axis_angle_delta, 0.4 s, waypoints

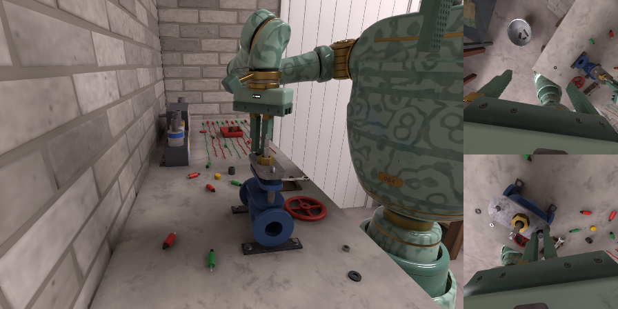R 482 -110 171, 0 0 -100, 45 -89 0, 12. L 513 232 356, 0 0 -100, 0 -100 0, 110. Base. Camera 771 288 334, -45 -82 -35, -88 48 0

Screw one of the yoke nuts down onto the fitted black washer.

right position: -0.1 -0.1 0.0; rotation: -0.02 0.16 0.99 0.2; gripper: 2.4
left position: 0.0 -0.1 0.0
base: 0.0 0.0 0.0
